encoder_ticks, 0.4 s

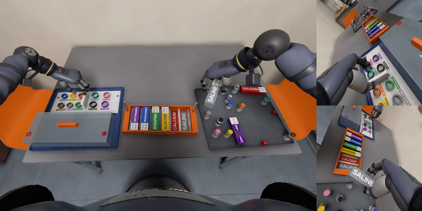R joints 54 59 -51 116 82 -76 -16, 463 -215 937, -4 -16 -99, 43 89 -16, 29, tips 15 24 125, 23 69 125, 6 68 125, -10 42 56, -22 42 51. L joints 53 51 -53 60 105 -83 -90, 549 370 822, 0 0 -100, -3 100 0, 34, tips 15 -23 124, 24 -71 125, 7 -71 125, -10 -40 66, -21 -39 59. Torso joints 679. Base. Head -1 58. Camera 119 -1 1377, 53 0 -85, -1 -100 0
2658,2718,1463,3364,2981,1186,1865,29,15,24,125,23,69,125,6,68,125,-10,42,56,-22,42,51,2648,2627,1447,2730,3238,1105,1023,34,15,-23,124,24,-71,125,7,-71,125,-10,-40,66,-21,-39,59,679,0,0,2048,2042,2705

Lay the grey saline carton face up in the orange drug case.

2664,2598,1399,3349,2961,1143,1777,15,16,37,121,23,64,124,6,61,123,-10,42,56,-21,42,51,2648,2627,1447,2730,3238,1105,1023,33,15,-22,124,24,-71,125,7,-71,125,-9,-40,66,-21,-39,59,679,0,0,2048,2041,2705
